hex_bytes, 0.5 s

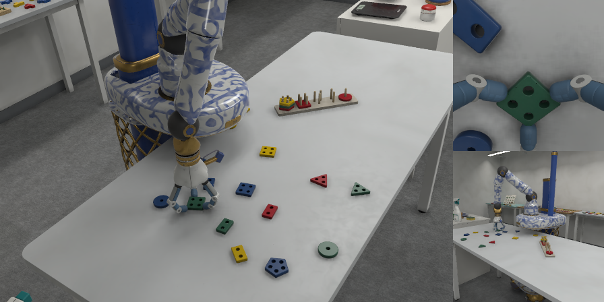R -146 831 953, 0 100 1, 10 1 -99, 47, tips 0 -31 135, 27 15 134, -28 16 134. Base. Camera 833, -4 57 82, 100 7 0

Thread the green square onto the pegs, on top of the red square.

8847C55B0800800800C678008077F3800800800800800800800800800
